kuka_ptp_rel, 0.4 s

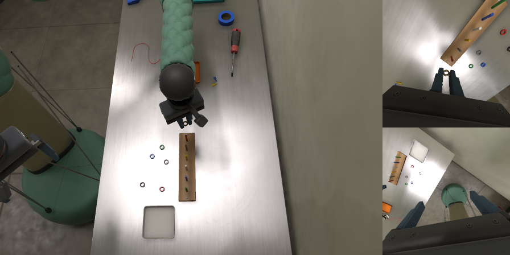R joints 150 6 -138 125 142 -42 66, 542 43 322, 0 0 -100, 0 -100 0, 110. L joints 23 63 -26 124 69 -103 23, 591 414 90, 0 0 -100, -34 -94 0, 15. Torso joints 733. Camera 941 169 905, -36 27 -89, 71 70 -7

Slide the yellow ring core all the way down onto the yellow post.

R: PTP_REL {A1 0.17, A2 -0.05, A3 0.14, A4 0.06, A5 0.09, A6 -0.05, A7 0.13}
L: PTP_REL {A1 10.96, A2 -4.69, A3 -10.72, A4 -3.90, A5 -0.73, A6 -0.68, A7 3.29}
L: GRIP(0.0)
